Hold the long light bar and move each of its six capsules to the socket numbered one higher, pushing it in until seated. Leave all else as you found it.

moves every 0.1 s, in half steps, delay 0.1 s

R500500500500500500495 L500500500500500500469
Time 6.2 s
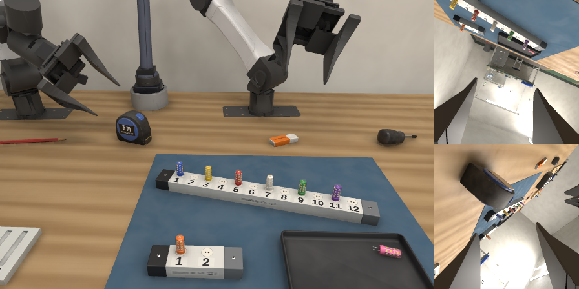C530 R445566409583544465556438556075 L541549395485547413597526498075

R509490492497496503500 L502492491504502498500
R522474479494490511500 L502480478512506494500
R545468457489484517500 L505484455522510489500
R568478439484478523500 L506502435527512486500
R581500429483474525500 L508524421533514485500
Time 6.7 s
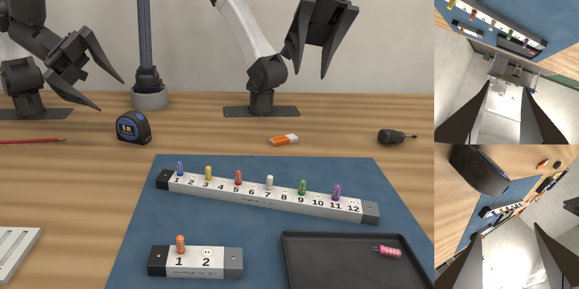C530 R453561401581550470556448565070 L542547387483558421598520494044

R583514426483474527500 L510536418533514485500
R583522423483474527500 L511544416534514484500
R583524423483474527500 L509548419532514482500
R582530425483474527500 L508550421531516484500
R582534425484474529500 L508552427533516485500
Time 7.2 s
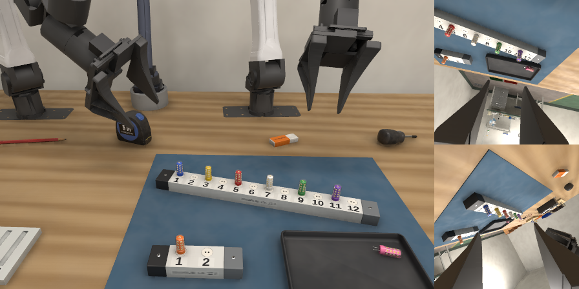C530 R473564382574563478549472583070 L544557367484580442599509487044

R582538425483472530500 L507556428534516484500
R579542428483474530500 L506558433534516484500
R568542439484476529500 L504556444533514485500
R556542450486476527500 L504552454531514487500
R538536466488480521500 L501540470526512490500
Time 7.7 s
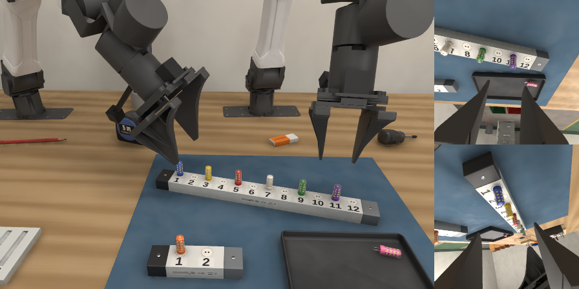C530 R491572364562576483533494594070 L546570352490594466597501476044

R524530481493486515500 L501530483519508492500
R512520492495492509500 L501518493511504496500
hold
R503506500 L498502499501502498500
hold
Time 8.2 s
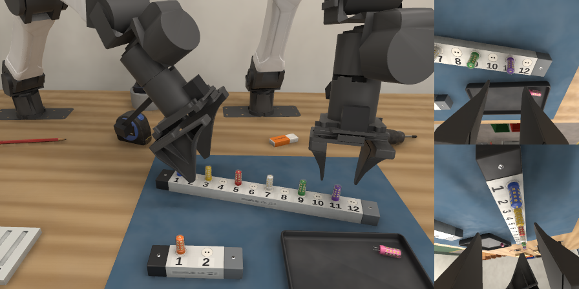C530 R494576361558579483527500596070 L546574349492596475596500473044

R502504501502500501490 L500502500
R506512502 L502506504
R515522510 L504512508502500501500
R519532508500498503500 L507524513
R524542509 L510532513502498504500
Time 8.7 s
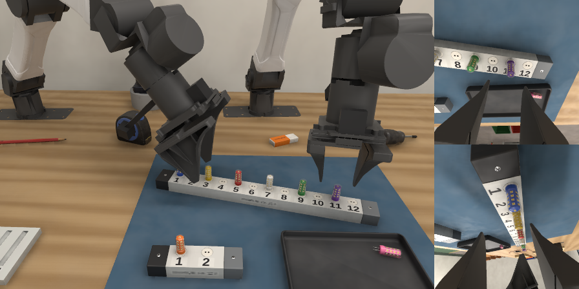C530 R496578362558580484527500596060 L547576351492597476596501473044

R522546508 L508532509501496506500
R517540504500498500500 L504526501499496504500
R510530500 L501522498
R506524499 L500520500500498503500
R504518501502500501500
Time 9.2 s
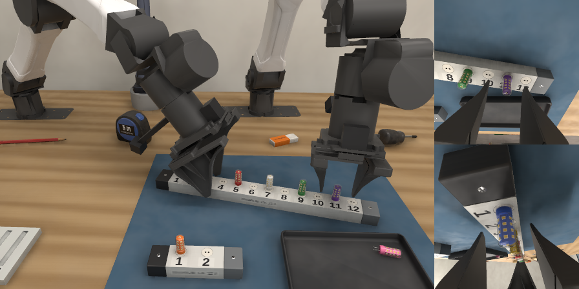C530 R500585363558580485526500597060 L548581351490596475597504475044

hold
R502510501502500501460 L500508503502498501465
R503506503502500501460
R505506507500498500460
R502506501500500500466
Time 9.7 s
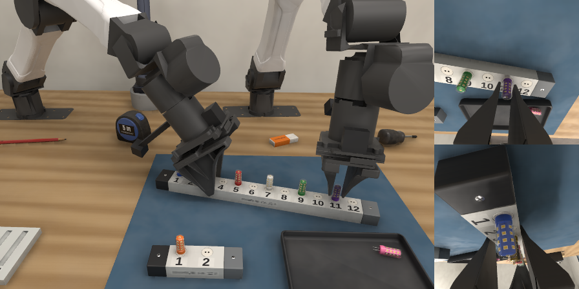C530 R500586363558580485526499597035 L548582352490596475597504475011

L500506500502500501496
hold
R502506501
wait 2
R480542515508500512500
R459578526515502525500
R438610545522502536500
R413642553530502545500
R393670565535502555500
R379696579541502564500 L501504498
R365718586543504571500 L503486490496500499500
R356736589545504575500 L505464481488500496500
R351738585545504575500 L509444474481500495500
R354738590 L514430467478500495500
L523432472481500495500
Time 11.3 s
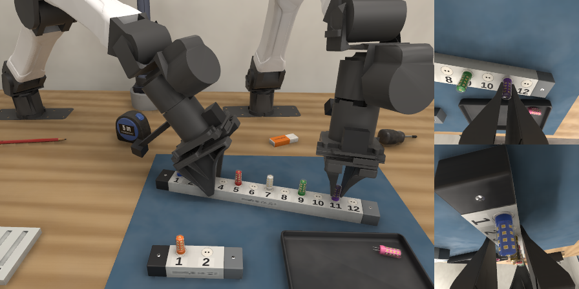C530 R499588363556582486526499597035 L548581351490596475597504475011

R353736589 L532446477485500496500
L537472483490500497500
L527498499500500500500
L515512504504500501500
L505518504506500502500
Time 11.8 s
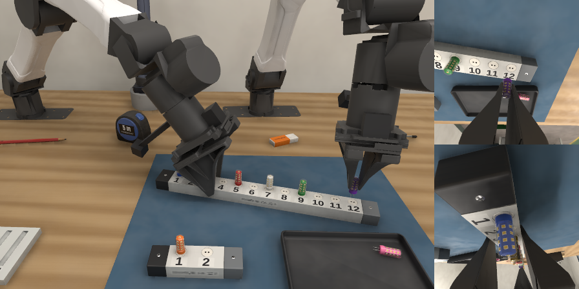C530 R499589363556582486526499597035 L554577349491596472597502475011

L500518503506500502500
L502514501
hold
L502502501502500501500
hold
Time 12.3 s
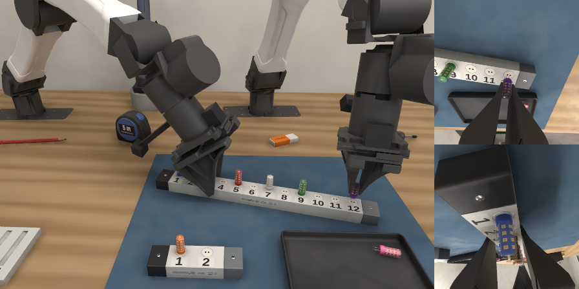C530 R499589363556582486526499597035 L554579350490596475597503475011

L503502500
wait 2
L504504498
L505506497
L504506498
L501506498
L500508500502500501500
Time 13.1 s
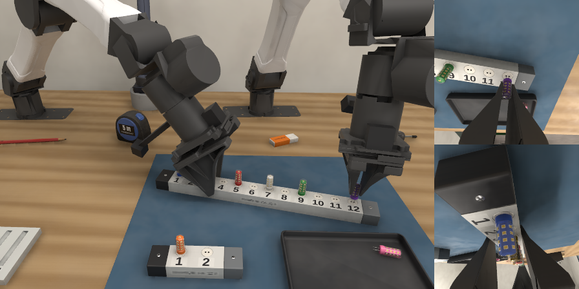C530 R499588363556582486526499597035 L554580350490596475597504475011

L500512503504500501500
L501516506506500502500
L500518510506500502500
L497518510
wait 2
L495534519512500504500
L492550529519500505500
L487570544525500507500
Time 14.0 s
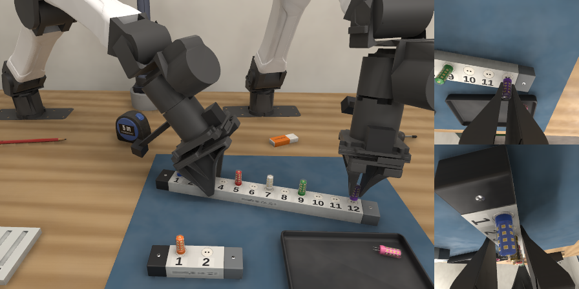C530 R499589363556582486526499597035 L554581350490597476597504475011

L486588558534500509500
L479594563535500511500
hold
L491566546525500507500
L494540526513500503500
L498514509503500500500
L507492495494498498500
L502494494496500499500
L500502500498500499500
L500502500498500499500
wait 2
L503502500498500499533
